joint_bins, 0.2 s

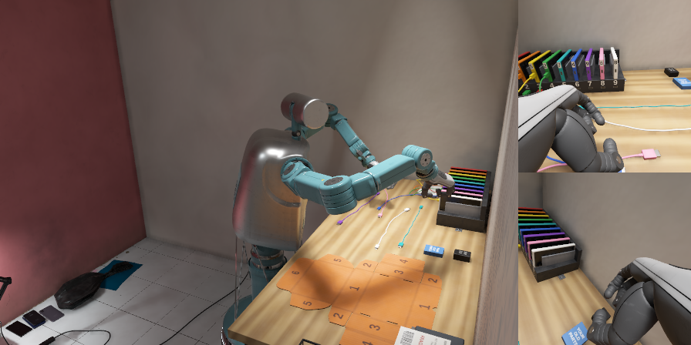R joints 147 76 -114 103 -79 61 -144, 562 -351 220, 1 37 -93, 100 -4 0, 11, tips 17 28 106, 18 66 108, 6 43 74. L joints 129 44 -125 123 -131 23 -72, 514 47 88, -14 -60 -79, -98 22 1, 14, tips 17 -26 106, 17 -67 108, 6 -43 74. Torso joints 156. Base. Camera -28 -1631 804, 1 94 -34, 100 -2 -5

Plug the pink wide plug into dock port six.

128 128 128 128 128 128 128 30 128 128 128 128 128 128 128 128 128 141 101 96 107 155 75 93 38 128 128 128 128 128 128 128 128 128 128 128 128 128
